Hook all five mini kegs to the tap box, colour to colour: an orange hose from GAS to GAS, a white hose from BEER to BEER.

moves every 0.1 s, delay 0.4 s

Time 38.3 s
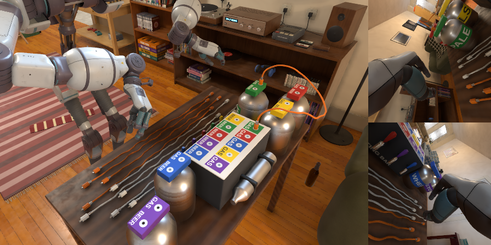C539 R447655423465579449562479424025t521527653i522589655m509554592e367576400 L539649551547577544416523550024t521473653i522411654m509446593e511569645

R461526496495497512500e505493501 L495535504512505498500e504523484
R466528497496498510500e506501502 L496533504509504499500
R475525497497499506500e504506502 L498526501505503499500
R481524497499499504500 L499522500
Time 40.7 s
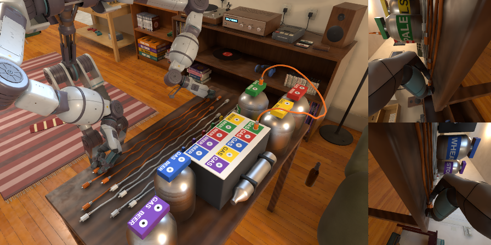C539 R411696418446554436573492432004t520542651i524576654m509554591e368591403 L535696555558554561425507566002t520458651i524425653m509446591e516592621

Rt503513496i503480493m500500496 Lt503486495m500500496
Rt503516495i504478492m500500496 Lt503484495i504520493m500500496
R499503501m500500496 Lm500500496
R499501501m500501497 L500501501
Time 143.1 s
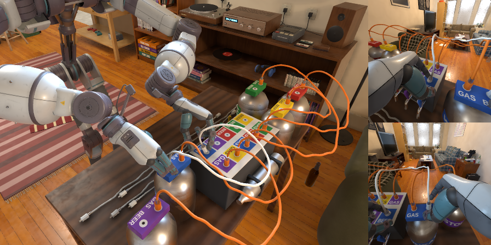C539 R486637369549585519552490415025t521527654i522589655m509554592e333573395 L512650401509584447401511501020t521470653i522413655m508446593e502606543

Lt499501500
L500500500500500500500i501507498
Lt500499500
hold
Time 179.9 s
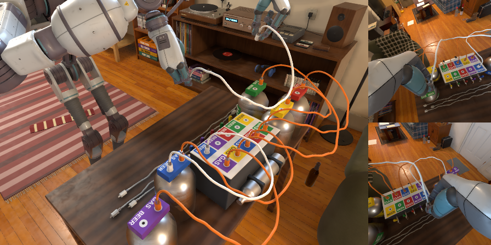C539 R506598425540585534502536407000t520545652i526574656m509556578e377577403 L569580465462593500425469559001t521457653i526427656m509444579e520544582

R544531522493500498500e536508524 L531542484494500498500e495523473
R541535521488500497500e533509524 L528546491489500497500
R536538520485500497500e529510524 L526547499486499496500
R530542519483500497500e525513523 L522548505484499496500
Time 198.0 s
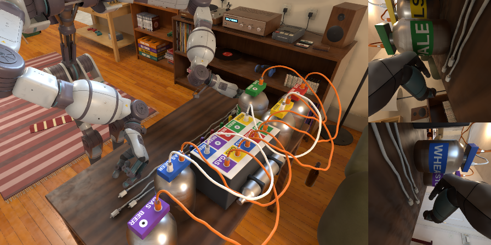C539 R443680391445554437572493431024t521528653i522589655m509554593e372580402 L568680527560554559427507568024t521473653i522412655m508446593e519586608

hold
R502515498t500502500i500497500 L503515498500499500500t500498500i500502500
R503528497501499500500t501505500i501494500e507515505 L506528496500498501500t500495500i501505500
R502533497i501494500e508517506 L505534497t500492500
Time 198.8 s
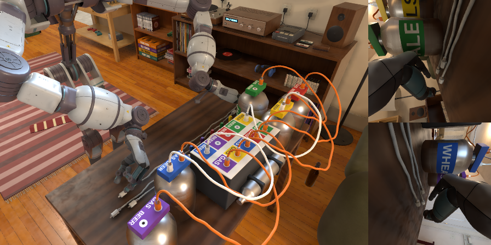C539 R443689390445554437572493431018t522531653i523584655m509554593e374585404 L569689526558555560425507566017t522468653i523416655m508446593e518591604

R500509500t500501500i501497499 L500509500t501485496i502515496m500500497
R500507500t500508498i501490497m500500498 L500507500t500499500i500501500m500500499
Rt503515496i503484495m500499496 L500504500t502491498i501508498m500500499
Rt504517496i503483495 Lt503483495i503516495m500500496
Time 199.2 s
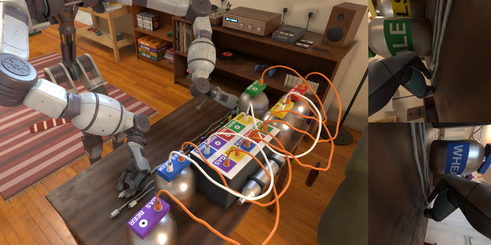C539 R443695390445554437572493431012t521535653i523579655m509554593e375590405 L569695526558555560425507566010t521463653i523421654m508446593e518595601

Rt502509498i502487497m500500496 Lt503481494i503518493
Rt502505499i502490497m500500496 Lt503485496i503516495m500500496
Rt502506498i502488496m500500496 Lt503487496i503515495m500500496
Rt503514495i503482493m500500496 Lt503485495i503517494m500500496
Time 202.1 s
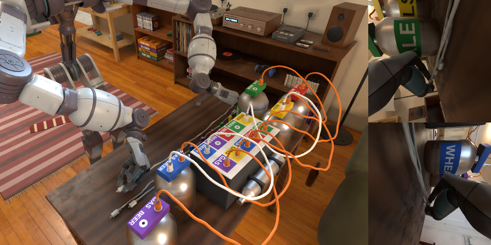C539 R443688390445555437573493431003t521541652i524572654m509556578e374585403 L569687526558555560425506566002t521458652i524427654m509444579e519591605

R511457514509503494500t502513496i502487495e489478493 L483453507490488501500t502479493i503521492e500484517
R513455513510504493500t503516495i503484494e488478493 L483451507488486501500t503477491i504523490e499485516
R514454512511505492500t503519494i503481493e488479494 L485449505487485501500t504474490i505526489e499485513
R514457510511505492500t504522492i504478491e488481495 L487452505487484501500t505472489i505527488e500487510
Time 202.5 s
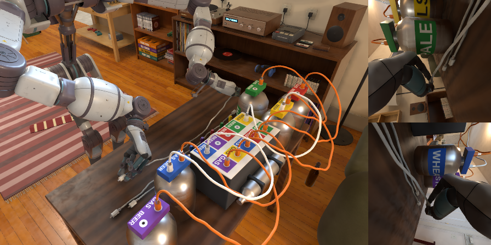C539 R446674396447560441571494430003t520541652i524571654m509556578e372577401 L563673529554559560421511561001t520457652i524427654m509444579e519584612

R515459508511504492500t503519494i503481493e488483496 L491453503487484501500e500488508
R515461506511504492500t503517494i503483493e489485496 L493455501488484501500e500489505
R516463505511505492500t503512497i502488496e490486497 L494455500488485501500e500489503
R515465503511505492500e491488497 L496457499487485501500e500490502
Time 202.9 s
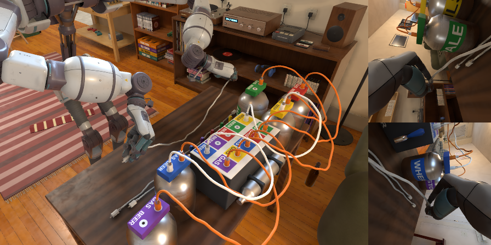C539 R452656401451574453566497425002t520541652i524571654m509556578e367568399 L556653532541571558411519541000t519457652i524428654m509444579e519578618

R516464501511504492500e491488498 L498457498487484501500e501489500
R517466501512504492500e492490498 L500459497487484501500t508473490e502490497
R518467501512504491500e494491499 L502458495487485500500e502482496
R518469499511505491500 L503460494487485500500t508476491i503525489e503471494
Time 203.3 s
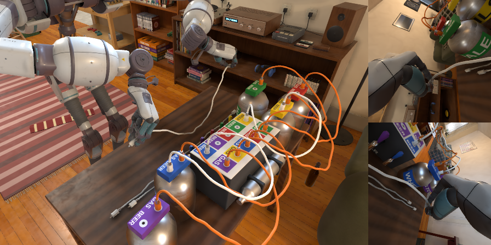C539 R459641404458585469561501421003t520541653i524571654m509556578e363562398 L553635532529581551404523517000t518456652i526428654m509444579e519573621

R520468499511504491500 L505459492487485500500t507479492i502522491e502463492
R520471498511504492500 L506461491488485501500t507478492i498523490e501463493
R522469497511504492500 L508460490487485501500t509482494i494519492e500465493
R523474497511504492500 L509464489487486501500t511478492i501522490e500472492
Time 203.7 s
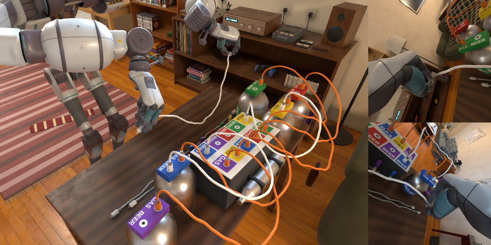C539 R467627405468594485557507418003t520541653i524571654m509556578e360559397 L553618530518590539403523491000t519456652i530428654m509444579e519566620

R525474497511504491500 L512464487487486501500t510482495i502516494m500500499e500477491
R528472496511505491500 L514462484487485501500t507489497i499510496e500479488
R529477496511505491500t502514496i502486495 L516465482487485501500t506487496i499511496e500481486
R532478497511504491500t503518494i503483493 L518466479487486500500t505483494i501514494e499473481
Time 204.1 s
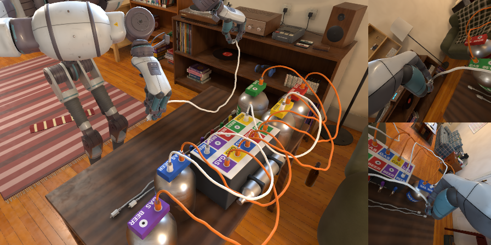C539 R478614404480598504553514416003t520541653i524571654m509556578e361556398 L556601524509597522408517465000t520457652i527428654m509444579e520552617

R535482498511504491500t503521493i504480492 L521469478487486500500t503480493i503518493m500500501e497465481
R539486499510504491500t504524491i504477490e511503504 L524471474487486500500t503477492i504521492e495461476
R543489501510504491500t504526490i504474489e526506509 L527472469486486500500t503474490i504524490e493463471
R545498505510504492500t505529489i505471487e531512511 L529482465487486500500t504472488i505527488e497477465
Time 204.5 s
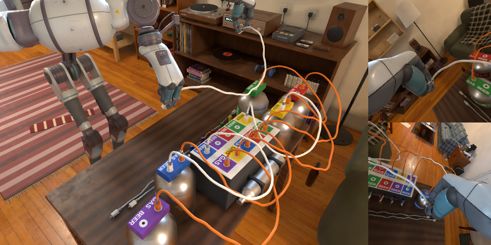C539 R489605404491598519550520416002t520541653i524571654m509556578e365555399 L561588517505600507416508446002t523458653i524427654m509444578e519542611

R549505509510504492500e533513513 L532491460487486500500e500492460
R547517515507504494500i502471486e534515515 L528514460491490500500t504471489i505528488e503508459
R545524519504502496500t508528489e532515516 L521531463494494499500e504516464
R540528523501501496500e529514516 L508544472496497498500e504520479
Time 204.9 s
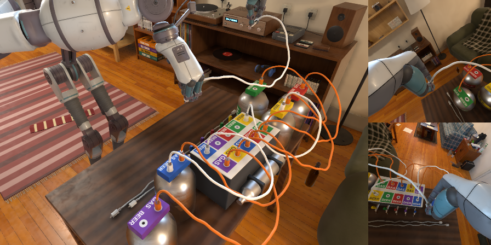C539 R507600405504594533548527417000t519543652i528571655m509556578e376558402 L572577503504599489429495429001t523457652i524427654m509444579e517528599

R533534525499501495500e523518513 L495553484497499496500e506524494
R527534527496501491500e511521507 L486554494496500491500i502529487e506523512
R521536526494500487500e500526502 L481554501495501487500t506475490i502527488e506523521
R516537523493500485500e493528498 L479549504494501485500t505480493i501522491m500500499e505525524
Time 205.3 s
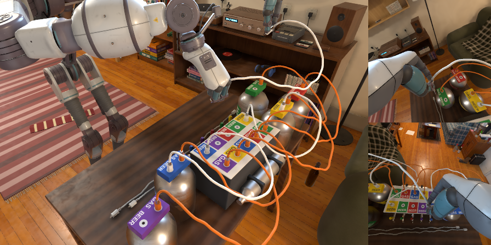C539 R527611413512591540547531417001t518542652i524571654m509556578e391564409 L580590487506598480438488423000t521456652i527427654m509444579e518533584

R513536520493500485500e491527498 L480543504493500486500t506477492i503525490e505526521
R509537517495500486500e491528498 L483541504494500488500t506473489i505527488e504525516
R507533514496500488500e492526499 L487536504495500489500t506471488i506528487e502519511
R504529509496500491500e494522501 L490532503496500492500i505528487m500500501e501515505
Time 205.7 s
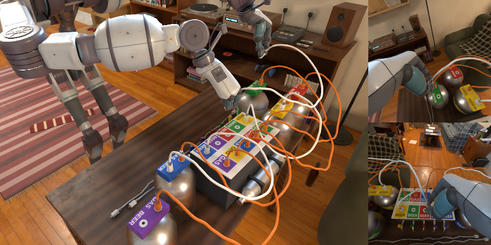C539 R536622421525591534550518415001t518542652i524571654m509556578e393573411 L574608487521594474436493424000t521457652i524427654m509444578e520543590

R503526507497500494500e497519502 L492528503498500495500t504477492i504523491
R502518504499500496500t509526490i505474489 L496520501499500497500t504484495i503516494m500499499
R501515503499500497500t508520493i503481492m500500499 L497516501499500498500t503489497i501512496
R501507500t507513496i502487495m500501499 L499507500m500500499
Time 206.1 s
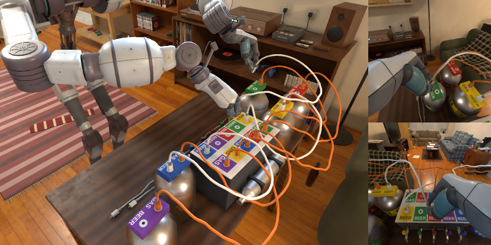C539 R541637427540587527552503415001t518542652i524571654m509556578e391583411 L569625488536587466435497424000t522457652i525428654m509444578e522551595

Rt505512497i502488496 Lm500501501
hold
Rm500499501 L500500500
hold
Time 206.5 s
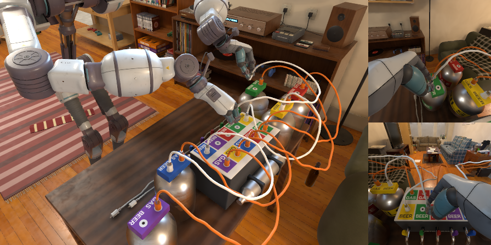C539 R541642428543586526552500415002t522542652i524572654m509556577e390588411 L568630489538586465435498424002t522458653i524427654m509443577e522555595

R500500500t501512496
hold
hold
hold
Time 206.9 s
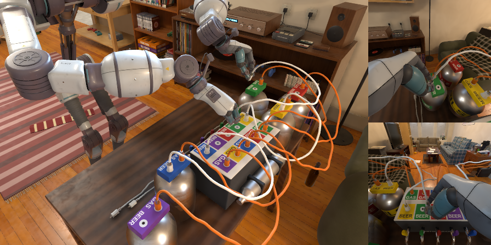C539 R541642428543586526552500415003t523541653i524572655m509556578e390588411 L568630488538586465435498424002t522458653i524427654m509444578e522555595

R502501503499500499500t501514496i503485495 L501501497497500496500t502485495i502514495
R505502506499500498500t501516495i503483494 L503503494494500493500t502484495i502515495
R506503508498500497500t501517495i503482494 L504506492493500491500t503481494i503518493
R506502507498500497500 L505506492493501491500t503484495i503516494
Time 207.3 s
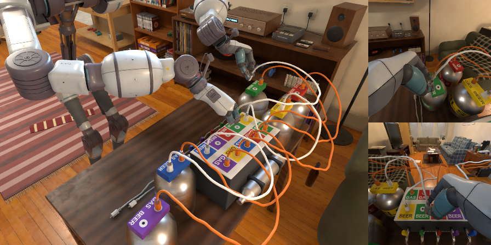C539 R541642428543586526552500415003t523541653i524572655m509556578e390588411 L568630488538586465435498424002t522458653i524427654m509444578e522555595

R507504507498500497500i503482493 L505507491493501491500t503482494i503518493e500521502
R507506506498500497500 L506507493493500491500t502484495i502516494e500528503
R506507503 L505508496495500494500t503482494i503518493e500525503
R503508499499500499500 L504508499t503478492i504522491e500517503
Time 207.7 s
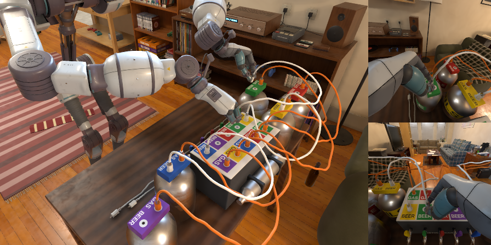C539 R544643430546585524552496415002t522542653i525572655m509556578e392590413 L570631485547578458435498424001t521457653i524427654m509444578e522558594

R502502498 L503502500499500499500i504521491e500508502
R500500499 Lt503484495i503516494
L499500500
hold
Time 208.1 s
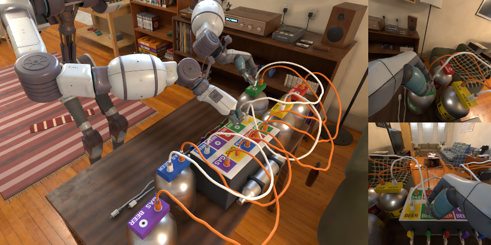C539 R546646431548585522552493415002t521541653i525571655m509556578e393592414 L572634483552571453434499425001t521457653i524428654m509444578e522568596

hold
hold
L500501500
R501500500
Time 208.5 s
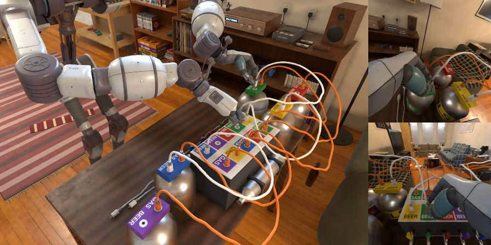C539 R546646431549584522552493415002t521541653i525571655m509556578e393593414 L572634483553571453434498425001t521457653i525427654m509444578e522568596

hold
R500500500
hold
hold
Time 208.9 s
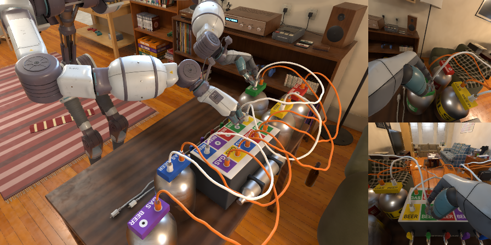C539 R546646431549584522552493415002t521541653i525571655m509556578e393593414 L572634483553571453434498425001t521457653i525427654m509444578e522569596

R500502499 L501501500
R501503498 L503503500e499509501
R502504498 L503504500e499513502
R502504499 L503505500e499513503
R501507500 L502505500e499512502
R500505499 L501505500e499511502
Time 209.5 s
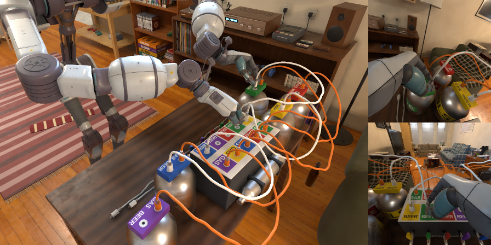C539 R546647431549584522552493415002t521541653i525571655m509556578e393593415 L573635483553571453434499425001t521457653i525427654m509444578e522570596

R500507499t503522493i503479492 L501506500t502480493i503520492e499511502
R501509499501500501500t504526490i504475489 L502508500t502476491i503524490e499511501
Rt503530489i504471487 Lt502472489i504527488e499509501
Rt504533486i506468484 Lt503468487i506531486
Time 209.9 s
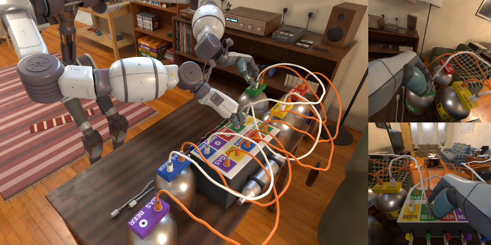C539 R547647430549584522552492415002t521541653i525571655m509556578e394593415 L573636483553570453434498425001t522457653i525428654m509444578e522575597

Rt504536484i507464482 Lt504465484i507534483
R501507499t505538482i507463480 Lt504463483i506536481
Rt505538483
Rt505537483i507462480 Li507536481
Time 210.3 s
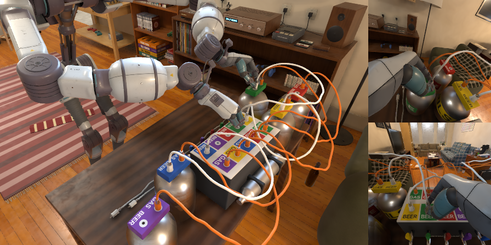C539 R547648430549584523552493415002t522542653i525571654m509556578e394594415 L573637483553570452434498425001t522457653i525428654m509444578e521578597

hold
hold
hold
hold
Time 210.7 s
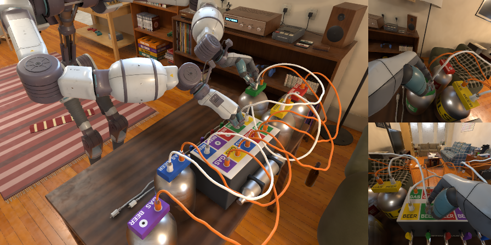C539 R547648430549584523552493415000t522542652i525571654m509556578e394594415 L573637483553570452434498425000t521456652i525428654m509444578e521578597

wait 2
R503510498 L503509500
R503514498 L504512499501500501500e498511499
R503517498 L504515499e498515499
R503519498500501502500 L504517499e498515499
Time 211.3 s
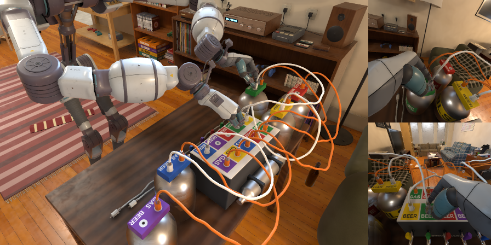C539 R547648430549584523552493415000t522542652i525571654m509556578e394594415 L573637483553570452434498425000t521457652i524428654m509444578e521578597

R504521498 L504518499t505463483i507535482e499511499
R504518498 L505516499501500501500e499507498
R504519498 L505517499
R504520498 L506518498502500502500
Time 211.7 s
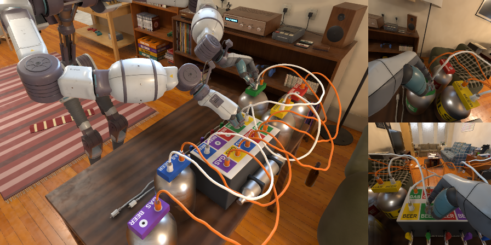C539 R546650430549584523552494415000t522543652i525571654m509556578e394595416 L573638483553570452434498425000t522457652i524428654m509444578e521582597

L506518498
hold
R505520498
hold
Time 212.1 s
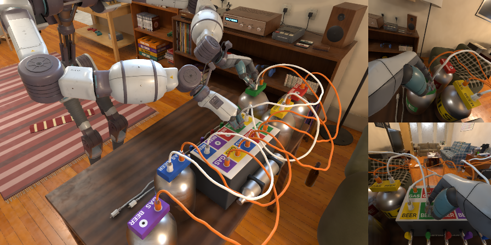C539 R547650430549584523552494415000t522543652i525571654m509556578e395595416 L573638483553570452434499425000t523457652i525428654m509444578e521583597

R504519498t503528489i505470487 L506517498t503471488i505527488
R503514499t501510497i502489496e501499500 L504512499t500490497i501510497
R502508500500500501500t500499500i500500499 L503507499501500501500t500501500i501500500
R501503500i499500500 L502503499500500500500i501499500
R501497501500500500500t499499500i499500500 L500497499t499500500i500499500
R500495501t499499500 L500494499
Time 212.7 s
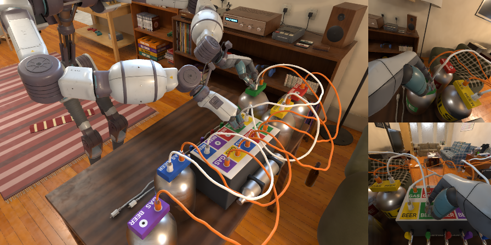C539 R546650430549584523551494415001t523542652i525572655m509556578e394595416 L573639483553571453434499425001t523457653i524428654m509444578e521583598

R499493501t500498500i500502500 L499493501t500502500i499498500
R495492499t500494500i500507499m500498503 L496493503t500508500i499493500m500502503
R492492497t500490500i499513499m500499505 L493491506t499512500i498486500m500501505
R487489493t499489501i498514500m499499511 L489488509t499511500i498487500m500501510e500492510
